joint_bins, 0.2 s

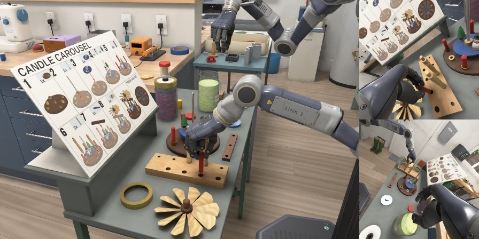R joints 50 46 -38 96 74 -107 -49, 453 -231 1083, 3 6 -100, 33 94 6, 33, tips 14 23 124, 24 71 125, 7 71 125, -10 40 66, -22 39 59. L joints 89 19 -91 106 14 -68 9, 461 250 902, 0 0 -100, -100 -2 0, 7, tips 15 -35 125, 24 -57 126, 6 -56 125, -10 -41 60, -21 -40 54. Torso joints 680. Base. Camera 350 927 1380, 22 -85 -47, -97 -23 -2

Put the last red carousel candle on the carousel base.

128 128 128 128 128 128 128 87 128 128 128 128 128 128 128 128 128 128 128 128 128 128 128 98 152 154 139 156 109 126 0 128 128 128 128 128 128 128 128 128 127 127 128 128 128 128 129 128 128 128
